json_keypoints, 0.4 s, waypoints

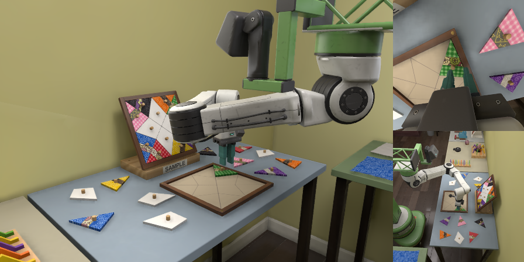R 726 -67 893, 0 0 -100, -22 -98 0, 25. Base. Camera 70 769 1290, 67 -69 -26, -72 -70 0
{"arm": {"points": [726.1, -66.8, 1012.7, 731.0, -45.0, 892.6, 721.0, -88.6, 892.7]}, "base": [0.0, 0.0, 0.000]}

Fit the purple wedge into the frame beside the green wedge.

{"arm": {"points": [663.6, -136.6, 1022.9, 678.9, -120.2, 902.9, 648.6, -153.1, 902.9]}, "base": [0.1, 0.0, 0.000]}
